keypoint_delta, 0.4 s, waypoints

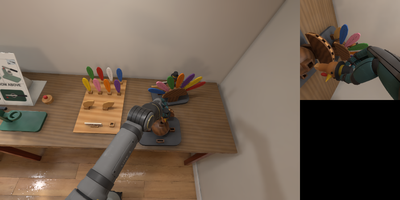R 97 529 276, 59 80 0, 0 0 100, 20, tips 12 24 106, 19 58 107, 3 57 106. Base. Camera 770, 5 85 53, 100 -6 0

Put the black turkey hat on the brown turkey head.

R501507500500499515500499485t500515495i500494499m500493497 B500500500
